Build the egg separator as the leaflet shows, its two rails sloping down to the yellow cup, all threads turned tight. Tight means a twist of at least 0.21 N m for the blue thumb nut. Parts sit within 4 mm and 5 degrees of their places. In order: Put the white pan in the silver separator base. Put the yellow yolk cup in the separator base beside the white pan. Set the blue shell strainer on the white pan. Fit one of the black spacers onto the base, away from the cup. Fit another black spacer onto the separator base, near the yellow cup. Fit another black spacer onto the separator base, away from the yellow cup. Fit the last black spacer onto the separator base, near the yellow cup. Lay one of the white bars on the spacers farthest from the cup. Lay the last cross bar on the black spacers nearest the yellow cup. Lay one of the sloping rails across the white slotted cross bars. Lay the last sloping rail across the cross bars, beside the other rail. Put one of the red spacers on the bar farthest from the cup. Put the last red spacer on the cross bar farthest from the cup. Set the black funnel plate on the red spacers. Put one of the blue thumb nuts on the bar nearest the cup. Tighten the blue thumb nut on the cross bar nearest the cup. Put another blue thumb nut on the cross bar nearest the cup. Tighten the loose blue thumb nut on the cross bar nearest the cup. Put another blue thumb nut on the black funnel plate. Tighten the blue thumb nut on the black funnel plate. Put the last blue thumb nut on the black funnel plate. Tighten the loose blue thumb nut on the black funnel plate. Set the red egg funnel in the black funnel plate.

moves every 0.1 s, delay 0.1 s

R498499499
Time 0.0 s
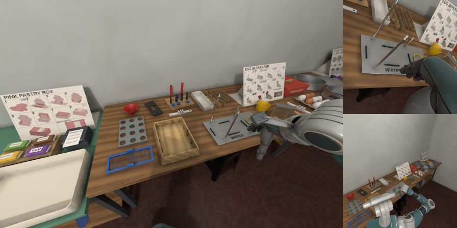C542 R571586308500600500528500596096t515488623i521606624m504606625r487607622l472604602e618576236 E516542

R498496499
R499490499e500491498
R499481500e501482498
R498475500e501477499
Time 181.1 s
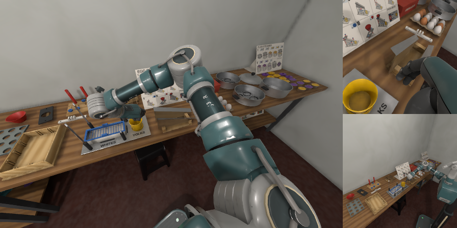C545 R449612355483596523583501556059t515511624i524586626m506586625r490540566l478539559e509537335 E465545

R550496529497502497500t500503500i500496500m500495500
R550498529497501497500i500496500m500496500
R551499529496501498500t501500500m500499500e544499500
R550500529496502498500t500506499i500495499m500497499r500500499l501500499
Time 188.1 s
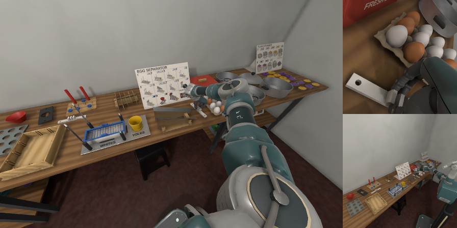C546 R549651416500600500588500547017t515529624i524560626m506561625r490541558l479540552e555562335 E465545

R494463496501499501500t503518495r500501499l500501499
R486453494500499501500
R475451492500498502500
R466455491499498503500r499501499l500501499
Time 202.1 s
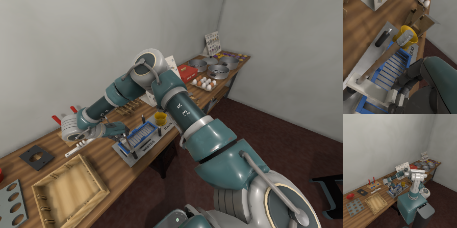C545 R434626330503600500567498575017t515529624i524560626m506561625r490543556l478542551e486537325 E465545

R500511499e500517504
R500510499t503517495m500492496
R500509499
R500506499
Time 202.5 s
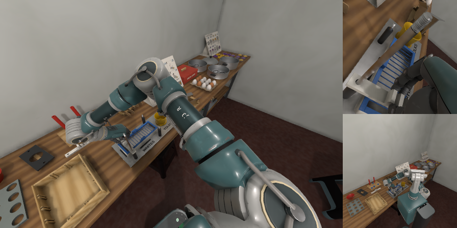C545 R434631330503600500567498575016t515529624i524560626m506561625r490543556l478542551e486543326 E465545

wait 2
Rt502513497i499492498m499494498
Rt501504499i500497499m500498499
Rt500499500i500501500m500501500
Rt500499500i500502500
Rt500499500i500502500m500502500
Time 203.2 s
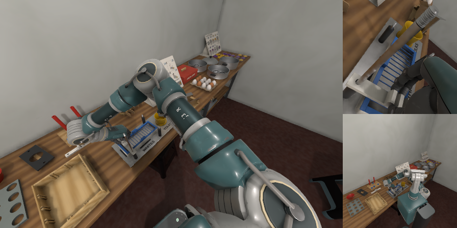C545 R434632331503600500567498575019t515527625i524561626m506562625r490543556l478542551e486543326 E465545

Rt500498500i500503500m500503500
Rt500495500i500507500m500506500r500499501l500499501
Rt500492500i499511500m500509500r500500503
Rt500495500i499508500r500499504l501498505
Rt500499500i500504499r500497504l501499504
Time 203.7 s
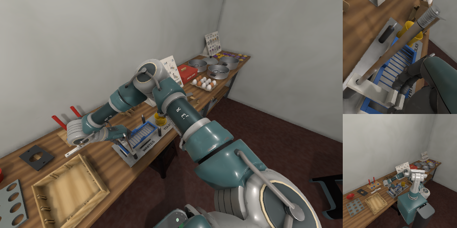C545 R434632331503600500567498575032t515522625i524569626m506569625r490542557l478541551e486543326 E465545

Rr500497504l501499506
Rr500498504
Rr500500502l500499503
Rr500500502l500500502
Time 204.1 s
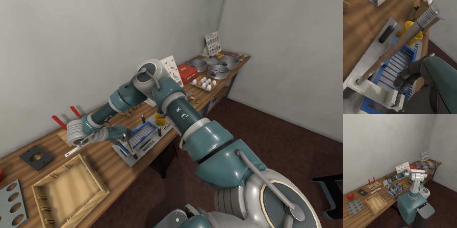C545 R434632330503600500567498575037t515521625i524573625m506573625r490539563l479539558e486543326 E465545

hold
R500497498r500501502
R500493498
R500479499
R500466498
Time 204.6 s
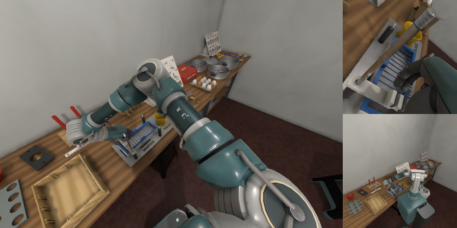C545 R434631330503600500567498575037t515521625i524573625m506573625r490540566l478539560e486543326 E465545

R500457498
R500456498
R500456498
R500459498
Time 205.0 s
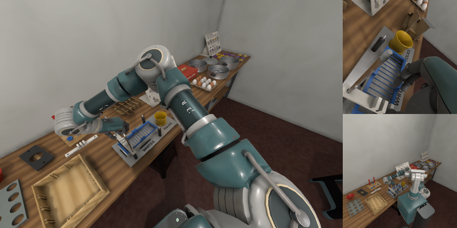C545 R434616331503600500567498575037t515521625i524573625m506573625r490540566l478539560e489534326 E465545

R500473498
R499489498
hold
hold
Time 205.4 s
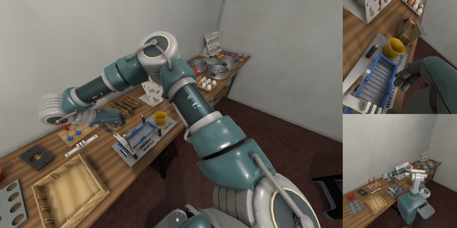C545 R434604331503600500567498575037t515521625i524573625m506573625r490540566l478539560e491528325 E465545

hold
R498488505500493499500t500495500i500505500m500505500
R495476512500486498500
R494469516500482497500
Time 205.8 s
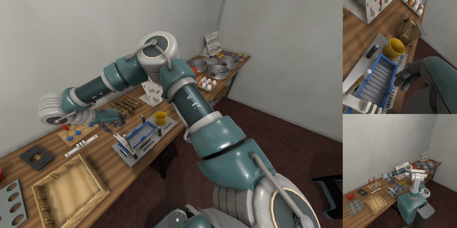C545 R434603331504600500564497577039t515520625i524574625m506574625r490540566l478539560e492527325 E465545

R494470515500481497500
R494471516500481497500
R493473516500481498500
R494477515500481498500
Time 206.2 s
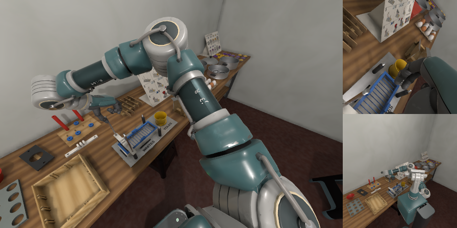C545 R431591338508600501542496591046t515516625i524578625m506578625r490540566l478539560e496521324 E465545

R494480515500481498500
R494484515500481497500
R493487516500481498500
R493490515500481498500
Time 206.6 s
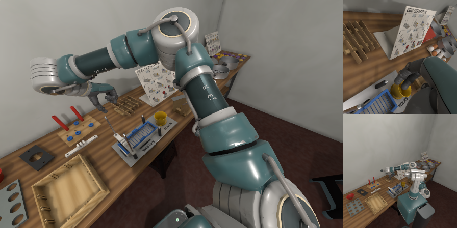C545 R429583345510599503516495599046t515516625i524578625m506578625r490540566l478539560e501518325 E465545

R494493515501482498500
R494495515501482498500
R494496516500481498500
R494497516500481497500
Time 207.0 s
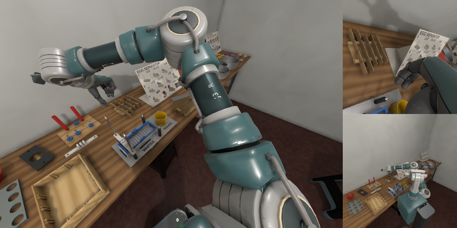C545 R426580352512599506490495599046t515516625i524578625m506578625r490540566l478539560e505518326 E465545

R494499515500481497500
R494500515500481498500
R494499515500481498500
R495499516500482498500e508505504
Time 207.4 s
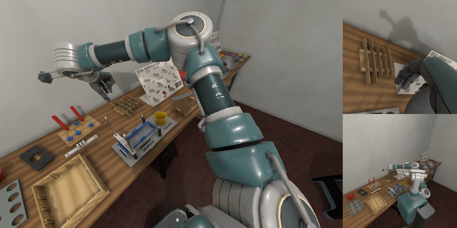C545 R424580359514599509464497593046t515516625i524578625m506578625r490540566l478539560e509520329 E465545

R494499515500482498500
R494499515500481498500
R494500515500481498500
R494500516500481498500
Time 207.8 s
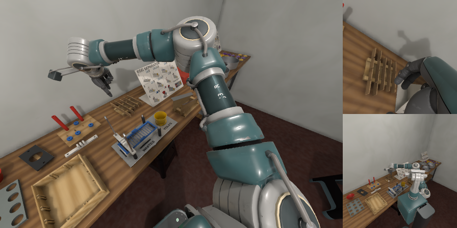C545 R421579366515598513441499581046t515516625i524578625m506578625r490540566l478539560e512522330 E465545

R494500514500482498500
R497500508500489499500
R499499502
hold
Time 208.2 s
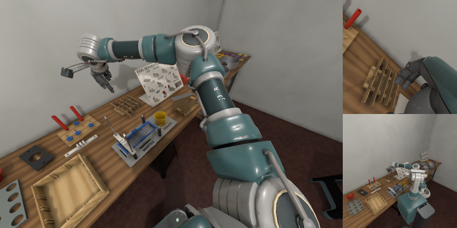C546 R419579372514598515424501565046t515516625i524578625m506578625r490540566l478539560e513526332 E465545

hold
hold
B500502500
B500511500
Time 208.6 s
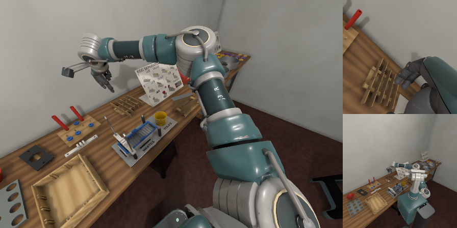C545 R419579372514598516424500565046t515516625i524578625m506578625r490540566l478539560e513526332 E465545

B501524500
R497499496 B501537500
B502548501
B502557501
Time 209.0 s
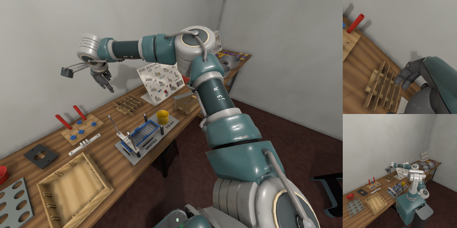C546 R418579371513598515424500565046t515516625i524578625m506578625r490540566l478539560e511526331 E465545

B502563500
B502566499
B502567500
B502565500
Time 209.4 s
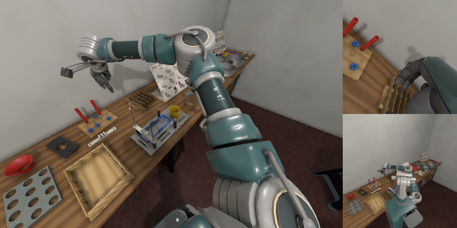C546 R419579372514598516424500565046t515516625i524578625m506578625r490540566l478539560e513526332 E465545

B501561500
B501553500
B501544500
B502533500
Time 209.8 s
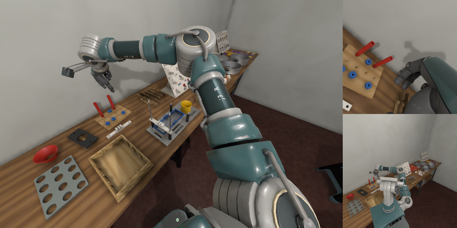C545 R420579372514598516424500565046t515516625i524578625m506578625r490540566l478539560e514526333 E465545

B501521500
R502500500500499500500
hold
hold
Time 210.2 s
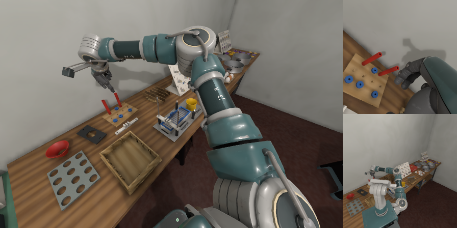C545 R420579372514598516424501565046t515516625i524578625m506578625r490540566l478539560e515526333 E465545

hold
hold
hold
hold
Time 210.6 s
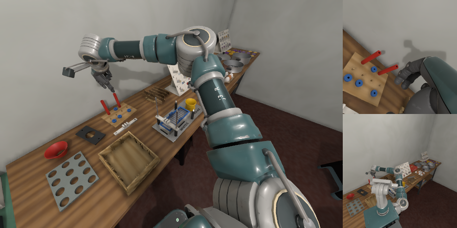C546 R419579372514598516424500564046t515516625i524578625m506578625r490540566l478539560e513526332 E465545

hold
hold
hold
R500503498
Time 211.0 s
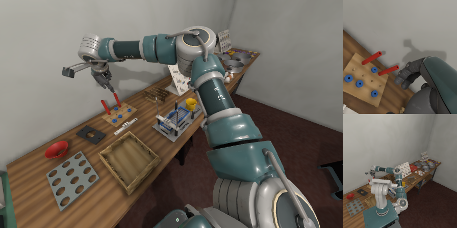C546 R419579372514598516424500564046t515516625i524578625m506578625r490540566l478539560e513526332 E465545

R500522498
R500543499
R500556499
R499557499
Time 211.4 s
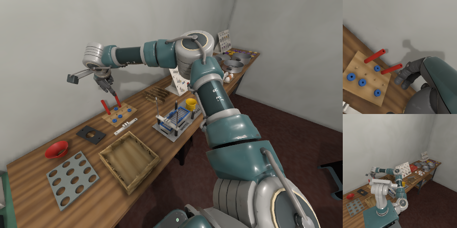C545 R419588372514598516424500564046t515516625i524578625m506578625r490540566l478539560e513529334 E465545

R500557498
R500556498501499500500
R500556499
R500554499
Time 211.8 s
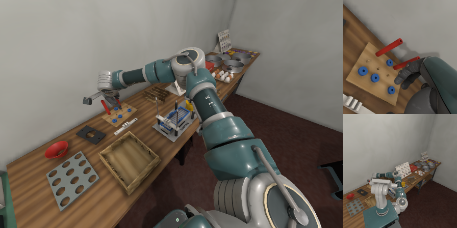C546 R420611372514598516423501564046t515516625i524578625m506578625r490540566l478539560e511540336 E465545

R500548499
R500539499
R500531498
R500525498
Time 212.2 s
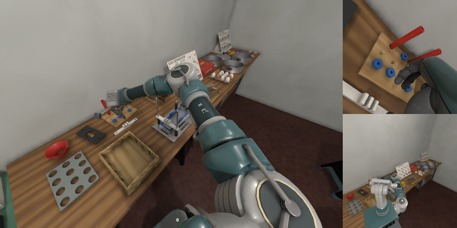C546 R420631372514598516423501564047t515516625i524578625m506578625r490540566l478539560e508550336 E465545

R500514498
R500505499
hold
hold
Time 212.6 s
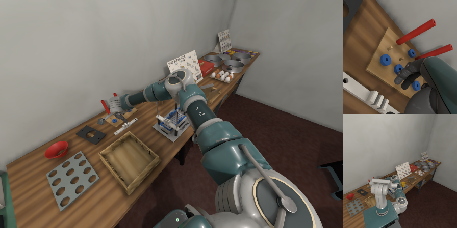C546 R420638372514598516423500564047t515516625i524578625m506578625r490540566l478539560e507554336 E465545

R499509496
R498519493
R498524494501499500500
R499520497
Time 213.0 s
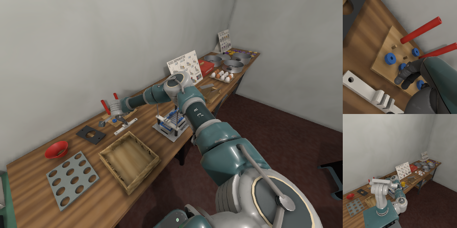C546 R419643371514598516423500564047t515516625i524578625m506578625r490540566l478539560e506557336 E465545

R501515498
R501513498
R500511499
R500511499
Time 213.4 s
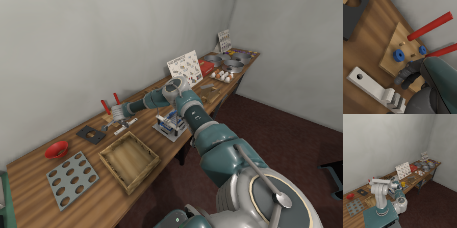C546 R419649370513598517423500563047t515516625i524578625m506578625r490540566l478539560e505561336 E465545

R500506499
hold
hold
Rt500505500i500498500m500497500
Rt500507500i500496500m500495500
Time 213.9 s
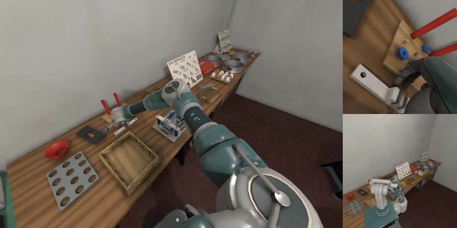C546 R419651370513598517423500563047t515516625i524578625m506578625r490540566l478539560e504563335 E465545

Ri500496500m500495500
Rt500505500i500496500m500495500
Rt500505500i500496500m500495500
Ri500496500m500495500
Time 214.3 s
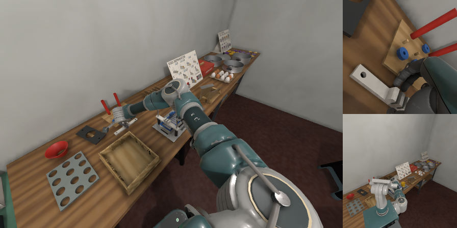C546 R419651370513598517423500563034t515523625i524573625m506572625r490540566l478539560e504563335 E465545

Rt500505500i500496500m500495500
Rt500505500i500496500m500495500
Rt500505500i500496500m500495500
Rt500505500i500496500m500495500
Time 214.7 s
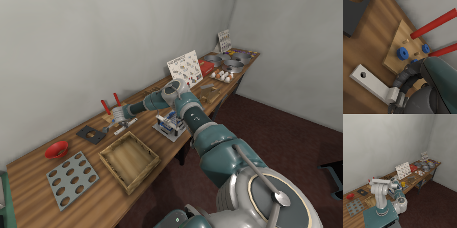C546 R419651370513598517423500563023t515529625i524568625m506565625r490540566l478539560e504563335 E465545

Rt500500499i500496501m500500499
Rt500499499i500496500m500500499
Rt500502499i500499500m500498499
Rt501510498i499498499m500495499r500500499l500500499
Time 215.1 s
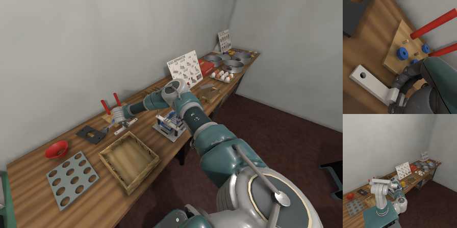C546 R419651370513598517422500563020t515529624i524564626m506564625r490540566l478539560e504563335 E465545

Rt501517496i499496498m500493498r500500497l501500497
Rt502520494i499492497m499491496
Rm499490496r500500497l501501497
Rt501517495r500500497
